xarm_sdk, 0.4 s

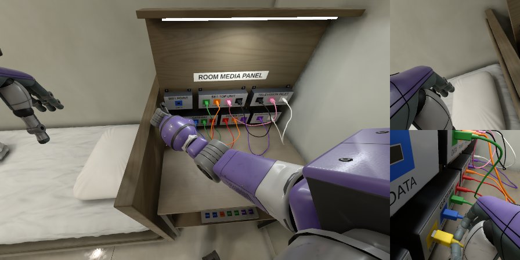R 616 -230 859, 45 -17 -88, -39 -92 -2, 0, tips 17 37 106, 19 56 107, 7 43 71, -10 41 64. L 467 153 1188, 0 0 -100, -100 0 0, 96, tips 15 12 123, 21 -106 124, 4 -106 125, -13 -107 122. Base. Head -27 46. Camera 129 -36 1377, 62 -31 -72, -45 -89 0
right.set_servo_cartesian([616.3, -229.5, 859.0, -178.8, -28.8, -23.3])
right.set_gripper_position(0)
right.move_thumb(17.3, 36.9, 106.1)
right.move_index(18.7, 55.6, 107.2)
right.move_middle(6.6, 43.4, 71.4)
right.move_ring(-10.0, 41.0, 63.7)
left.set_servo_cartesian([466.7, 153.0, 1187.9, -179.8, -0.2, -90.0])
left.set_gripper_position(850)
left.move_thumb(15.1, 12.0, 123.1)
left.move_index(21.1, -105.7, 124.2)
left.move_middle(4.0, -106.2, 125.3)
left.move_ring(-12.5, -106.9, 121.5)
base.move(0.0, 0.0, 0.0)
head.move(-26.8, 45.8)

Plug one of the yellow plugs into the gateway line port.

right.set_servo_cartesian([625.6, -237.0, 859.4, -178.7, -29.1, -23.1])
right.set_gripper_position(1)
right.move_thumb(17.9, 37.1, 106.0)
right.move_index(18.8, 54.3, 107.2)
right.move_middle(6.6, 43.4, 71.0)
right.move_ring(-10.0, 41.0, 63.0)
left.set_servo_cartesian([468.2, 152.5, 1187.4, -179.9, -0.1, -90.0])
